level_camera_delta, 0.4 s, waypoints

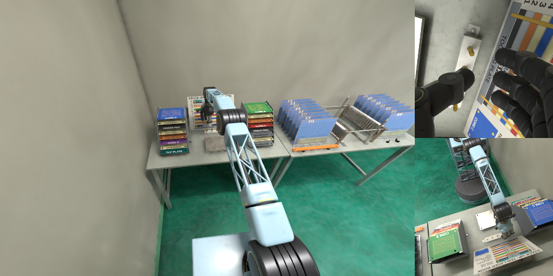R -3 761 1037, -7 98 18, -37 -19 91, 22, tips 0 -24 176, 30 21 178, 0 21 178, -30 21 178. Base. Head -6 43. Camera 906, 0 68 73, 100 0 0

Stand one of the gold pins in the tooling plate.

R500524500500500500501t500499500i500501500m500501500r500501500 E500500
